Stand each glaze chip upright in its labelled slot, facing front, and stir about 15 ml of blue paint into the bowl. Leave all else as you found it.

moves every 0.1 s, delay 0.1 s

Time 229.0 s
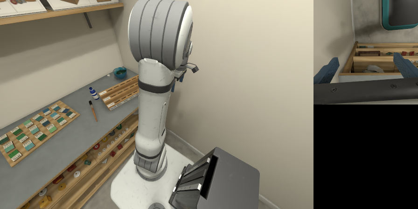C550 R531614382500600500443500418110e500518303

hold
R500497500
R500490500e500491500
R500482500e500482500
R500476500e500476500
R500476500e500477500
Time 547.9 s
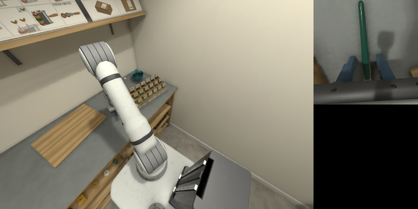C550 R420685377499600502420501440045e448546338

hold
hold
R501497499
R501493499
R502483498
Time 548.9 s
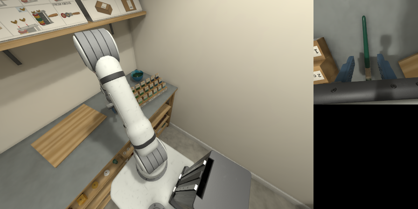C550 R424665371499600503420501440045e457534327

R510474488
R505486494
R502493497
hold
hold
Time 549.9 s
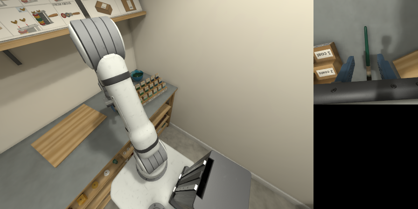C550 R428655367499600502420501440045e465526316

hold
hold
hold
hold
hold
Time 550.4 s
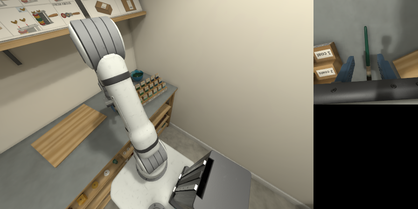C550 R428655367499600502420501440045e465526316

hold
hold
hold
hold
hold
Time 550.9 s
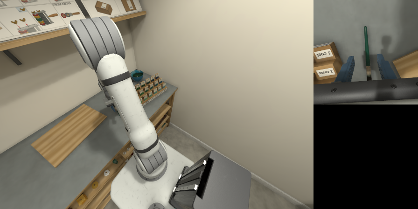C550 R428655367499600502420501440045e465526316

done
